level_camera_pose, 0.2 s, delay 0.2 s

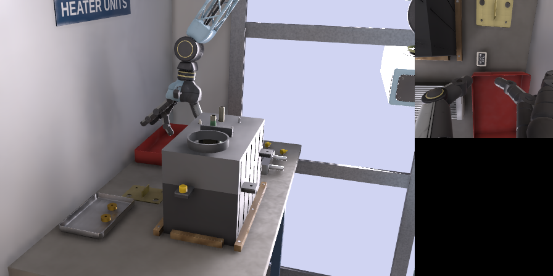R -84 503 1405, -10 99 -13, -95 -6 30, 48, tips 0 -37 176, 30 124 157, 0 34 178, -30 119 162. Base. Camera 651, 1 35 94, 100 -2 0
R479626601490599487405494530048t500500500i500500500m500500500r500500500 B500500500

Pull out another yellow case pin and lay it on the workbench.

R493617604480589459406494533048i500499501r500505495
